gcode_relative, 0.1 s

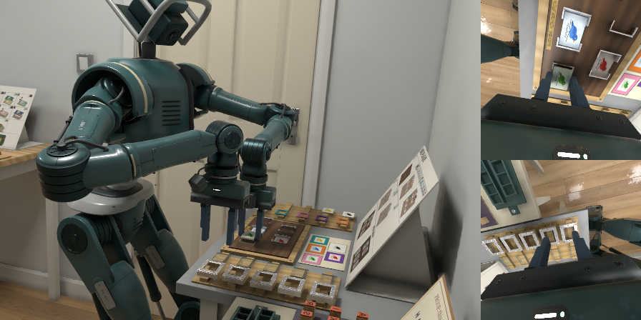R 354 -296 910, 0 -1 -100, -100 -1 0, 43. L 365 -79 844, 0 0 -100, 100 -1 0, 33. Base. Camera 648 -1158 1282, -28 93 -22, 95 30 6

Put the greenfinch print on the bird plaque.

T2 G91 G1 X0.1 Y0.1 Z-2.0 A0.0 B0.0 C0.0 S27.2
